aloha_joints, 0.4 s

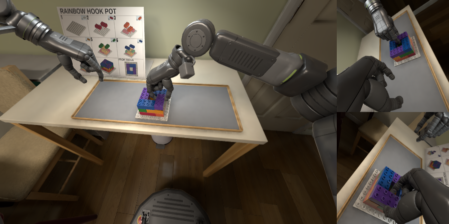R joints 108 18 -79 89 104 -66 -15, 493 81 896, -2 1 -100, 6 100 0, 16, tips 15 25 124, 16 66 125, 7 45 63, -10 42 56, -22 42 51. L joints 117 67 -79 90 123 -87 -45, 495 312 964, 0 0 -100, -26 97 0, 25, tips 14 -20 124, 15 -75 125, 6 -44 74, -10 -40 66, -22 -39 59. Torso joints 137. Base. Head 6 39. Camera 196 11 1201, 60 8 -79, 11 -99 -2
[2.047, 1.162, -1.380, 1.574, 2.151, -1.524, -0.779, 0.26, 0.014, -0.020, 0.124, 0.015, -0.075, 0.125, 0.006, -0.044, 0.074, -0.010, -0.040, 0.066, -0.022, -0.039, 0.059, 1.883, 0.307, -1.386, 1.558, 1.816, -1.150, -0.257, 0.16, 0.015, 0.025, 0.124, 0.016, 0.066, 0.125, 0.007, 0.045, 0.063, -0.010, 0.042, 0.056, -0.022, 0.042, 0.051, 0.137, 0.000, 0.000, 0.000, 0.109, 0.679]

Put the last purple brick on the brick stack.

[2.047, 1.161, -1.380, 1.574, 2.151, -1.525, -0.779, 0.26, 0.015, -0.020, 0.124, 0.015, -0.075, 0.125, 0.006, -0.044, 0.074, -0.010, -0.040, 0.065, -0.022, -0.039, 0.058, 1.878, 0.307, -1.387, 1.559, 1.811, -1.148, -0.256, 0.18, 0.015, 0.024, 0.124, 0.016, 0.068, 0.125, 0.007, 0.044, 0.063, -0.010, 0.042, 0.057, -0.022, 0.042, 0.051, 0.137, 0.000, 0.000, 0.000, 0.109, 0.677]
